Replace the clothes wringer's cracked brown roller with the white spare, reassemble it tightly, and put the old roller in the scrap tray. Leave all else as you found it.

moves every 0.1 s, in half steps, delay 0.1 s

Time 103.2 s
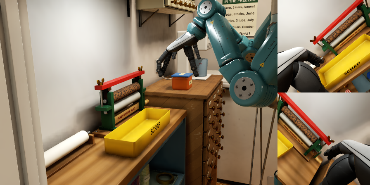C512 R554528570500600500406500534096t515488623i521606624m504606625e633524572 L533532479500600500594500466096t515512623i521394624m504394625e574536424

hold
B504499499
B515496497
B530493494
B542490491
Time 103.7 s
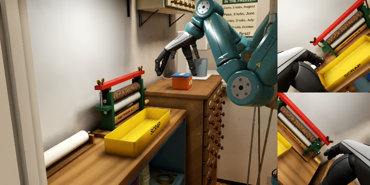C512 R552527572500600500406500535096t515488623i521606624m504606625e631524574 L530532482500600500594500465096t515512623i521394624m504394625e571536426

B551487490
B556486489
B555486489
B550488489
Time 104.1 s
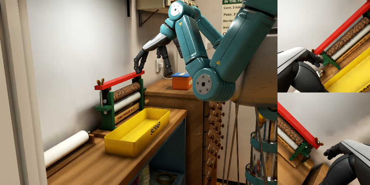C512 R535528589500600500407500538096t515488623i521606624m504606625e616524586 L510532499500600500593500462096t515512623i521394624m504394625e552536440

B542490491
B530493494
B516496497
hold
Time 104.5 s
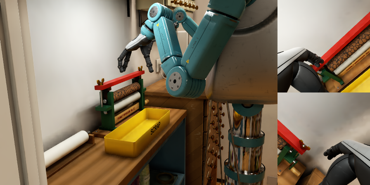C512 R523528601500600500408500540096t515488623i521606624m504606625e603524597 L496532512500600500592500460096t515512623i521394624m504394625e535536453

hold
hold
hold
hold
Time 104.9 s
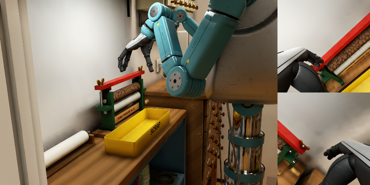C512 R524528600500600500408500540096t515488623i521606624m504606625e603524598 L497532511500600500592500460096t515512623i521394624m504394625e534536454

hold
hold
hold
L497500499
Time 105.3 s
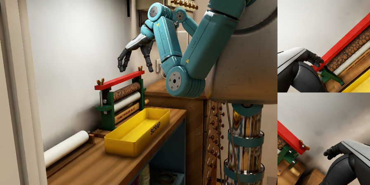C512 R524528601500600500408500540096t515488623i521606624m504606625e603524598 L497532511500600500592500460096t515512623i521394624m504394625e534536454

L493498493501502502500e484496482
L487494487503502505500e466492462
L482492479504504507500e454484446
L481490470503504505500e445476433
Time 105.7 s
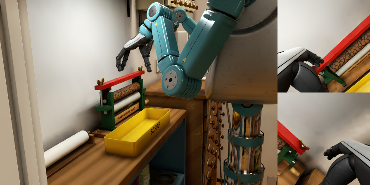C512 R524528601500600500408500540096t515488623i521606624m504606625e603524598 L495531510497600501591503459096t515512623i521394624m504394625e531535450

L481488462502504503500e441466422
L483488454e439456416
L486490448e444450412
L489492445498500497500e453446416
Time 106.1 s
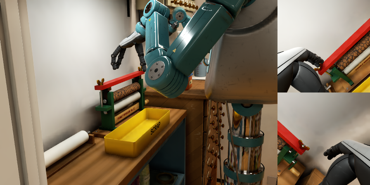C512 R524528601500600500408500540096t515488623i521606624m504606625e603524598 L490529501495600503590506457096t515512623i521394624m504394625e518528434

L493492448496498493500e463444424
L497492454497496492500e474450436
L501496464498496494500e483462451
L502498477e491478470
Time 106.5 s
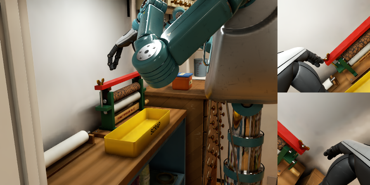C512 R524528601500600500408500540096t515488623i521606624m504606625e603524598 L489527490499600501591501459096t515512623i521394624m504394625e510517417

L498498489e497490488
hold
L500500500
hold
hold
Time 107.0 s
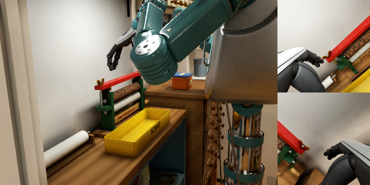C512 R524528601500600500408500540096t515488623i521606624m504606625e602524598 L489527488500600500591500459096t515512623i521394624m504394625e509514413

hold
R501502483
R502502466
R502502447
R501502438500502500500
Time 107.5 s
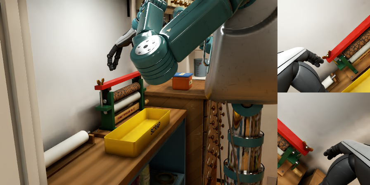C512 R524528596500600500408500540096t515488623i521606624m504606625e602525597 L489527488500600500591500459096t515512623i521394624m504394625e509514413

R502502444
R501502457
R501502476
hold
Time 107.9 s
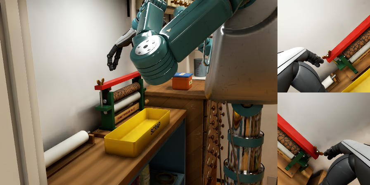C512 R524528585500600500409500541096t515488623i521606624m504606625e599528593 L489527488500600500591500459096t515512623i521394624m504394625e509514413

hold
hold
R498502501 L500502500
Re510494496 Le505494497
R500502500e517486494 L500502500e510486494
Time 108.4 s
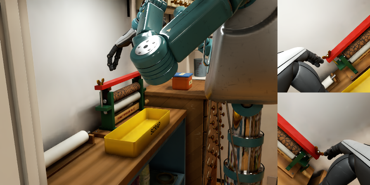C512 R524529585500600500409500541096t515488623i521606624m504606625e598528593 L489527488500600500591500459096t515512623i521394624m504394625e509514413

Re523480492 Le514478489
Re525476491 Le516476488
Re527472490 Le519474488
Re525472491 Le520472490
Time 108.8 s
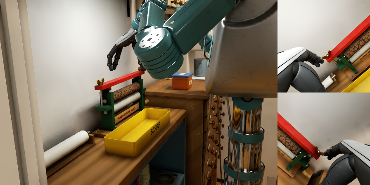C512 R524529585500600500409500541096t515488623i521606624m504606625e602524591 L489527488500600500591500459096t515512623i521394624m504394625e512510411

R500500500e521474492 L500500500e515474490
Re517480494 Le510480494
R500498500e511486495 L500498500500500500500e507486496
hold
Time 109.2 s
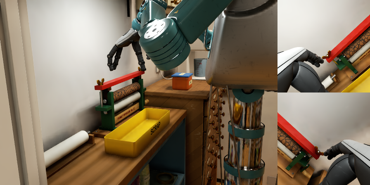C512 R524529585500600500409500541096t515488623i521606624m504606625e607518590 L490527488500600500591500459096t515512623i521394624m504394625e515505409

hold
R500500500 L500500500
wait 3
Li498500500m500512501
Li496500500m500543488
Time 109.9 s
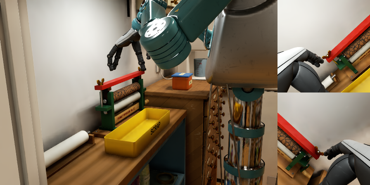C512 R524529585500600500409500541096t515488623i521606624m504606625e607518589 L489527488500600500591500459096t515512623i521394624m504394625e515504409

Li495500500m501558464
Lm502542455
Li498500500m502518467
Lm501504486
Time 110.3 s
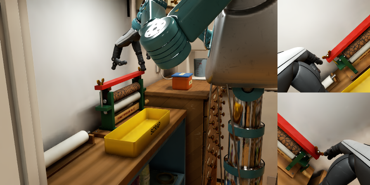C512 R524529585500600500409500541096t515488623i521606624m504606625e607518589 L489527488500600500591500459073t515512623i516396624m505452592e515504409

Lm500502493
Lm500500495
Rm500499500 Lm500500497
Ri498500500m500488501
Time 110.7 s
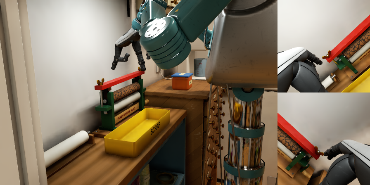C512 R524529585500600500409500541096t515488623i521606624m504606625e607518589 L489527488500600500591500459072t515512623i515394624m506457575e515504409

Ri496500500m500457488
Ri495500500m501443464
Rm502458455
Ri498500500m502482467
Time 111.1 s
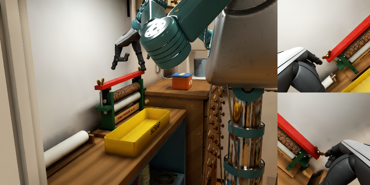C512 R524529585500600500409500541081t515488623i517606624m504561611e607518589 L489527488500600500591500459072t515512623i515394624m506456574e515504409

Rm501496486
Rm500498493
hold
R493500504t500505501i500495501m500500497 L490500504t500495501i500504501
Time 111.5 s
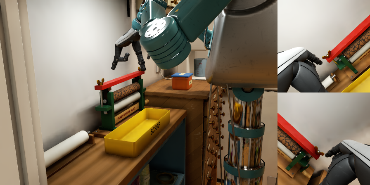C512 R524529585500600500409500541072t515488623i516605624m506544577e607518589 L489527488500600500591500459072t515512623i515394624m506456574e515504409

R479500508t500510501i500490501 L474500512500498500500t500490502i500510502
R463500516500502500500t500512501i500488501 L454502520t500488501i500512501
R447500524t500513500i500487500 L435504527500496500500t500487500i500513500
R439502527500504500500t500512500i500487500 L424504534500496500500t500490500i500511500
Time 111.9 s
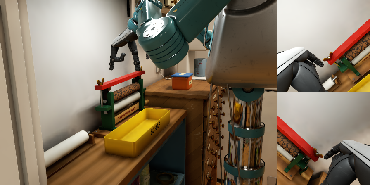C512 R520529587500600500409500541057t515497624i516595625m506544574e604517589 L484527490500600500592500460057t515503625i516405626m506456574e514504411

R439506527t500512500i500487500 L420506534500496500500t500489500i500512500
R445510525t500513500i500487500 L425512531t500488500i500512500
R452514521t500512500i500488500 L435518527501498502500t500489500i500511500
R461516518t500510500i500489500 L448522523t500491500i500512500
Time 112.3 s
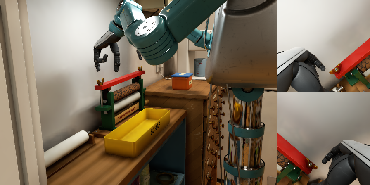C512 R508530592501600500410501543034t515513624i516578625m506544574e594515589 L468529498501600500593499462035t515488625i516420626m506456574e509503421

R471518511t500509500i500496500 L463522516t500491500i500505500
R483514506t499500500 L478516510t500491500i500505500
R493508504t500505499i500492499m500500499 Lt500496499i500508499m500500499
Rt500501500i499499500m500499500 Lt500499500i500502500m501500500
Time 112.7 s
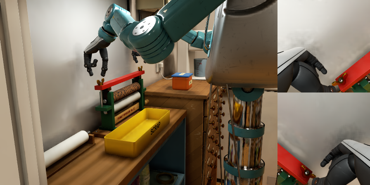C512 R501533595501600500410501543019t515523625i516570625m506544574e590514589 L459533501500600500593500463019t515477625i516430626m506456574e508502426

Rt500504499i500497499m500499500 L500500500500500500500t500496499i500503499m501500500
Rt501514497i501489497m500500498 Lt501487497i501510497m500500498
Rt500501500i500500501m500501500 L500500500t500499500i499500500m499500500
R502502499t501505499i501495499m500501499 L502504499500502500500t499500501i499500501
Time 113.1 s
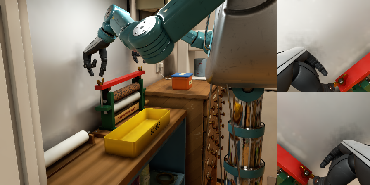C512 R501534596500600500410500543010t515529623i516563624m506543574e590514589 L459534502500600500593500463009t516471623i516437624m507456573e508502426

R505510497500498500500t499498502i499502502m500500501 L505510497500504500500t499501502i499499502
R507518496500496500500t500501501i500498501m500500501 L508518497500506500500t500497501i500503501
R505526497500496500500t500501501i500498501 L506526498t500495500i501505500
R503528501t500504500i500494500 L503528498500502500500t500493500i501507500
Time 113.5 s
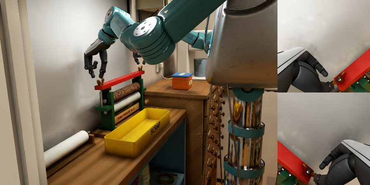C512 R502536595500600500409500542008t515531624i516562626m506543574e591514588 L460536501500600500592500460007t515469625i515438626m506457574e509503425

R503524501t500504500i500494500 L500524500i501506500
R500516500t500504500i501494500 L500516500t500495500i501506500
Rt500504500i501494499 Lt500494499i501506499
Rt500504500 Lt500496499i500504499
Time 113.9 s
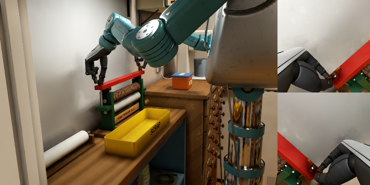C512 R502540595500600500409500541000t516535624i516555626m506544574e593516588 L460540501500600500591500460000t515463625i516445626m506457574e510505424

Rt500504500i500499500 Lt501487495i502513494m500500498
Rt499501499i500497499 Lt503476489i505523488m500500497
Rt501512495i503486494m500500498 Lt504470485i506529484m500500497
R498500501500492500500t503523490i505475488m500500497 L502498499500494500500m500500497e497496502
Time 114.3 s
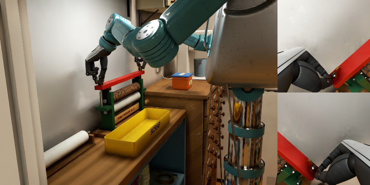C512 R502541595500600500409500541000t515538624i516554626m506544574e593516587 L460541501500600500591500460000t515461624i517447625m506456572e510505424

R496500500500480500500t504528487i506470484m500500497 L504498500500480500500m500500497e499502510
R491498501498468501500m500500497 L509498499500470500500m500500497
R489498502498464501500t503529486i505473485m500500497 L512500500500464500500t504473487m500500497
R488498500500462500500m500500497 L513500499500462500500
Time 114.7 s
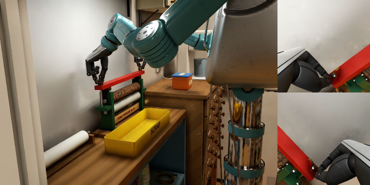C512 R501541595500600500404500528000t516537624i517550625m506544571e594514590 L461541501500600500596500471000t515459623i516446626m506456568e510506426

R485498498501462502500i505476486m500500497 L516500499499462498500t505475488m500500497
R483498496499462503500 L518500503499462498500
R482498495499460503500i504478487m500500497 L521500503499462498500t505478489i506532483m500500497
R481498493499460503500 L522500505501462497500
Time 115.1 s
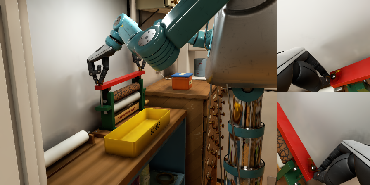C512 R500541595501600500400501502000t517535625i517548624m506544567e593511594 L462541501499600500600501499000t513456623i516444626m506456565e512508433

R485498491499462503500m500500497 L520500506500464496500t505477488m500499498
R492498491499464503500t505531485m500501498 L520500509499466498500
R496498493498466501500 L517500513499466498500
R494498494498474501500 L510500512501474497500
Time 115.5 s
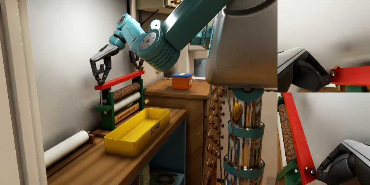C512 R497541594500600500404500473000t512538624i518549624m506544564e589507596 L465541501499600500596501526000t515456623i516444626m506455563e514510441

R495498496500486500500 L506500510502488499500
R499498498
Rt509530486
hold
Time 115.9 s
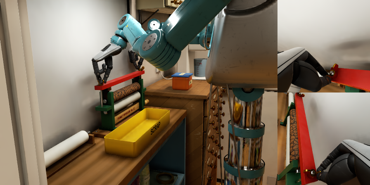C512 R496541593500600500408500462000t512538623i518549624m506545563e587506597 L465541502499600500592501539000t516456623i516444626m506455563e515510445

Rt505517494i502486494 Lt501486494i504519493
Rt500502499i500499499 Lt500499500i500502500
Rt500499500i500501500 L502498511t500501500i498500500
R499498503t501499500i501501500 Lt499502500i496500499
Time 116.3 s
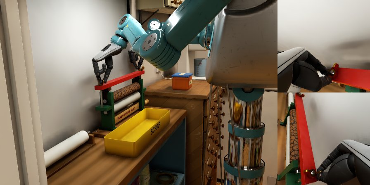C512 R497541593500600500408500462000t511537624i517551625m506545563e587506597 L466541502499600500592501539000t517457623i520442627m506455562e515510445

Rt501499500i501501500 Li499500499
R501498502t500498500i500502500 Lt500503500i500500499
R504498500t501492500i498510500m500499504 L504500502t500509500i500495498m500500502
R512500497t503487500i498517500m500500506 L506500501t500515501i500490498m500501507e496496498
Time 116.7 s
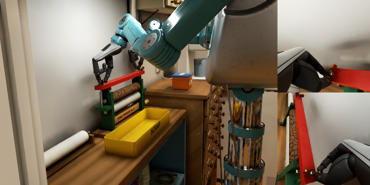C512 R496540593500600500408500462000t511535624i518553625m506545563e587506597 L466540503500600500593500538000t516459623i515439627m506455562e515510446

R520502494t503484500i498520500m500497505 L507500500t500519501i500484497m500501505
R522500493t502485500i499518500m500499505 L508498497t500519501i500483498m500501507
R522500493t501491500m500500505 L508500497i500491500m500500506
R520500494m500501504 L507500500i500498501
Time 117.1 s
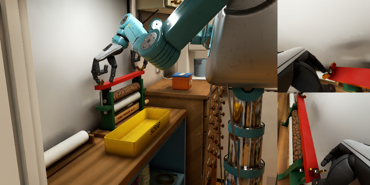C512 R500540592500600500408500462025t514519624i515574625m506542570e590507597 L467540503500600500593500538024t516479624i515423624m506457569e515510445

R521502492500504500500 L512500500499502498500
R518502484500510500500 L518500498500510500500i500501501m500500501
R525500479500514500500m500500501 L525500498500514500500
R536498482500516500500 L533500507500516500500
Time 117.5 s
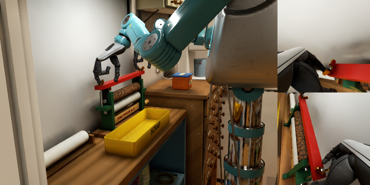C512 R504540590500600500406500465033t515514624i515579625m506543574e595508598 L470540503500600500594500535032t516485625i515420625m506456574e515511444

R543500496500518500500 L531500523500518500500
R543500520500518500500 L520500542499518498500i500503500
R530500540499516498500 L496500550500518500500i500505500
R504500552499516498500 L470498543500518500500
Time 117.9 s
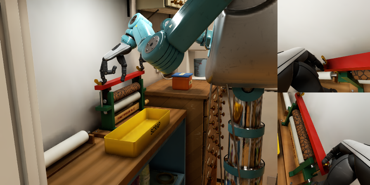C512 R512540589500600500403500477033t515514624i515581625m506543574e604510598 L475540506500600500597500523034t516486625i514417625m506456574e516512444

R475502547500518500500 L451498520500518500500i501503500
R452500528500518500500i499498500 L444500491502518499500i501500500
R444500498500518500500 L455502462502516499500i501498500e483488451
R451500467500518500500 L475502442500516500500i500497500e489494431
